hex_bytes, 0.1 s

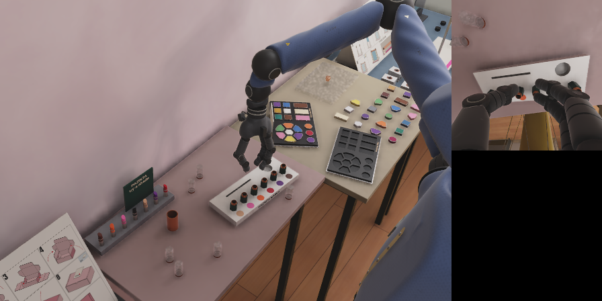R 138 1111 1191, 1 98 -21, 85 10 51, 29, tips 0 -27 177, 15 25 178, -15 25 178. Camera 1211, 3 66 75, 100 -4 0

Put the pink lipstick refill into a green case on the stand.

8076D480E7E0822869CEB800800800800800800800800800
